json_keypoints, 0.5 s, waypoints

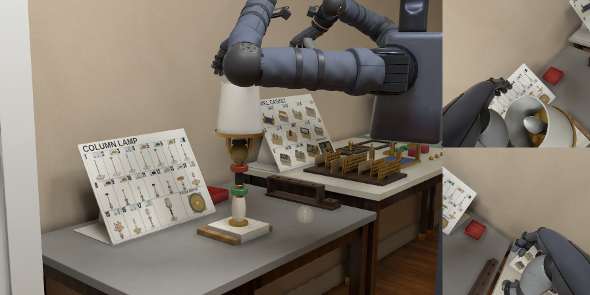R 427 -215 474, 0 0 -100, 98 -22 0, 50, tips 15 14 124, 24 79 125, 6 79 125, -10 40 67, -21 39 60. L 484 120 461, 0 0 -100, -91 42 0, 96, tips 15 26 115, 21 -119 116, 4 -120 117, -13 -121 113, -28 -114 95. Base. Camera -208 1562 560, 45 -87 -19, -89 -46 0
{"right": {"points": [426.8, -214.9, 593.8, 392.9, -207.1, 473.7, 461.3, -222.6, 473.9], "thumb": [15.0, 14.1, 124.0], "index": [23.6, 79.2, 125.1], "middle": [6.0, 79.1, 124.9], "ring": [-9.9, 40.0, 66.5], "little": [-21.3, 39.1, 60.0]}, "left": {"points": [483.9, 120.4, 581.3, 431.4, 143.9, 461.1, 536.9, 95.7, 461.5], "thumb": [14.8, 25.9, 114.8], "index": [21.1, -119.0, 116.0], "middle": [4.3, -119.5, 117.0], "ring": [-12.5, -120.8, 112.9], "little": [-27.8, -114.3, 94.8]}, "base": [0.0, 0.0, 0.000]}

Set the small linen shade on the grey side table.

{"right": {"points": [426.9, -214.4, 593.8, 392.9, -206.6, 473.8, 461.4, -222.2, 473.9], "thumb": [15.1, 13.8, 124.0], "index": [23.6, 78.9, 124.9], "middle": [6.0, 79.3, 124.9], "ring": [-9.8, 40.7, 65.9], "little": [-21.5, 39.2, 59.5]}, "left": {"points": [484.3, 122.5, 542.7, 431.7, 146.0, 422.5, 537.2, 97.8, 422.9], "thumb": [15.2, 18.3, 118.2], "index": [21.1, -114.3, 117.9], "middle": [4.3, -116.7, 117.9], "ring": [-12.6, -118.5, 114.7], "little": [-28.2, -114.3, 94.1]}}
